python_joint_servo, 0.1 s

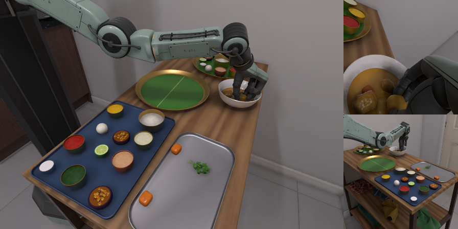R joints -30 54 46 20 -69 -33, 726 463 57, 0 0 -100, 49 87 0, 25, tips 20 35 149, 31 80 150, 8 79 150, -13 51 69. Torso joints 612. Base. Camera 874 -172 456, -46 60 -65, 77 63 4
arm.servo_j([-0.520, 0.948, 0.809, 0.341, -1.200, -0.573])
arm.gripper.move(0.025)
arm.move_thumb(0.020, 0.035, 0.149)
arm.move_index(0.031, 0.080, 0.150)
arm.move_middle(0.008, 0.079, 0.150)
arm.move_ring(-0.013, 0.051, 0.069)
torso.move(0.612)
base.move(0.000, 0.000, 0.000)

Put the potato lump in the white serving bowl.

arm.servo_j([-0.520, 0.944, 0.796, 0.344, -1.183, -0.579])
arm.gripper.move(0.011)
arm.move_thumb(0.020, 0.041, 0.147)
arm.move_index(0.031, 0.077, 0.150)
arm.move_middle(0.008, 0.077, 0.149)
arm.move_ring(-0.013, 0.051, 0.070)
